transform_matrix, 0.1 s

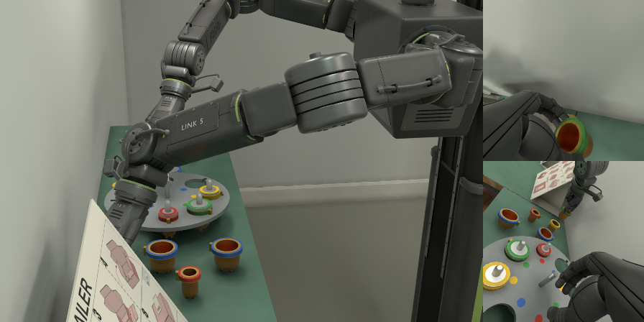R 526 -43 917, 0 0 -100, 50 86 0, 24, tips 12 21 104, 20 58 105, 6 58 105, -8 34 55, -18 33 48. L 627 327 875, 0 0 -100, -60 -80 0, 43, tips 13 -11 105, 20 -67 105, 5 -66 105, -8 -34 50, -18 -33 45. Base. Camera 539 1175 1419, -12 -91 -39, -99 13 1
right matrix: -0.863 0.504 -0.001 0.526 0.504 0.863 0.004 -0.043 0.003 0.003 -1.000 0.917; gripper: 0.024; thumb: 0.012 0.021 0.104; index: 0.020 0.058 0.105; middle: 0.006 0.058 0.105; ring: -0.008 0.034 0.055; little: -0.018 0.033 0.048
left matrix: 0.801 -0.598 0.001 0.627 -0.598 -0.801 0.000 0.327 0.000 0.000 -1.000 0.875; gripper: 0.043; thumb: 0.013 -0.011 0.105; index: 0.020 -0.067 0.105; middle: 0.005 -0.066 0.105; ring: -0.008 -0.034 0.050; little: -0.018 -0.033 0.045
base: 0.000 0.000 0.000

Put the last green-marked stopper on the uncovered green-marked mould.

right matrix: -0.806 0.592 -0.001 0.553 0.592 0.806 0.004 -0.101 0.003 0.003 -1.000 0.914; thumb: 0.013 0.021 0.104; ring: -0.008 0.034 0.056; little: -0.017 0.033 0.048
left matrix: 0.723 -0.691 0.000 0.623 -0.691 -0.723 0.000 0.278 0.000 0.001 -1.000 0.898; gripper: 0.028; thumb: 0.014 -0.027 0.102; index: 0.019 -0.058 0.104; middle: 0.005 -0.058 0.103; ring: -0.008 -0.034 0.049; little: -0.018 -0.033 0.044
